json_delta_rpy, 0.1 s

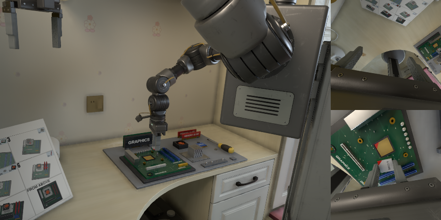R 496 -266 847, -1 0 -100, 67 -75 0, 33. L 556 309 1307, 0 0 -100, 0 -100 0, 110. Base. Camera 9 787 1351, 38 -88 -27, -91 -41 7

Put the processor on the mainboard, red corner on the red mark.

{"right": {"position": {"x": 5.8, "y": 4.8, "z": -9.2}, "rotation": {"roll": 0.4, "pitch": -0.3, "yaw": 3.4}, "grip": 0.25}}
